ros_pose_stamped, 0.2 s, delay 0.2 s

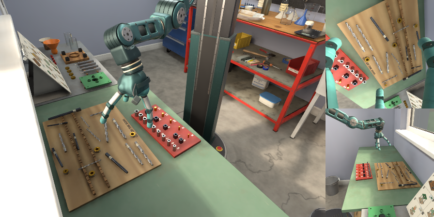R 654 1 225, 15 -22 -97, 18 -95 24, 148, tips 0 -84 153, 73 42 153, -73 42 153. Base. Camera 1064 384 657, -69 -41 -60, -52 85 1
pose: {position: {x: 0.6535, y: 0.0006, z: 0.2248}, orientation: {x: 0.986, y: 0.099, z: 0.062, w: 0.115}}
gripper: {position: 0.1478}
thumb: {thumb_x: 0.0000, thumb_y: -0.0842, thumb_z: 0.1525}
index: {index_x: 0.0727, index_y: 0.0420, index_z: 0.1526}
middle: {middle_x: -0.0727, middle_y: 0.0420, middle_z: 0.1526}
base: {forward: 0.0000, left: 0.0000, turn_left: 0.000}

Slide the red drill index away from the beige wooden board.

pose: {position: {x: 0.5803, y: -0.0536, z: 0.1443}, orientation: {x: 0.953, y: -0.304, z: 0.007, w: -0.006}}
thumb: {thumb_x: 0.0000, thumb_y: -0.0841, thumb_z: 0.1526}
